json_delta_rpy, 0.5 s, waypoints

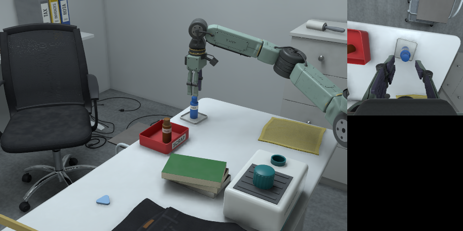R 842 -81 138, 0 0 -100, 12 -99 0, 50. Base. Camera 158 1101 694, 50 -74 -45, -83 -56 1

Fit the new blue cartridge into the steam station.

{"arm": {"position": {"x": 4.6, "y": 0.0, "z": -38.3}, "rotation": {"roll": -0.1, "pitch": 0.0, "yaw": 0.0}, "grip": 0.30}, "base": {"forward": 0.1, "left": -0.1, "turn_left": 0.0}}
